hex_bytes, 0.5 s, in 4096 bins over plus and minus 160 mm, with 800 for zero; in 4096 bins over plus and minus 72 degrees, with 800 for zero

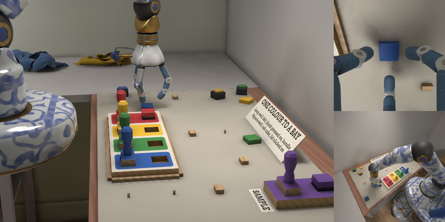R -55 449 1422, 0 100 0, 41 0 91, 52, tips 0 -34 146, 29 17 146, -29 17 147. Base. Camera 507, 0 33 94, 100 0 0

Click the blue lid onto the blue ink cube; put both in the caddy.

7FE7F78C0800800800A3E80080D8007F27FA80080F7F37FF800800800
